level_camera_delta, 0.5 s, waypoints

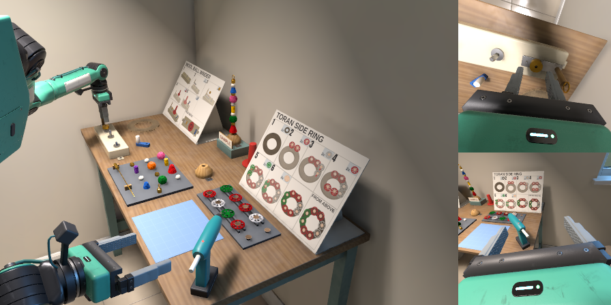R -152 477 528, 74 19 64, 67 -13 -73, 110. L -556 639 1577, 1 100 1, -55 0 84, 44. Base. Camera 742, 0 46 89, 100 0 0

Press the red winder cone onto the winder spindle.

R500500500 L521461491500585501500 B500500500
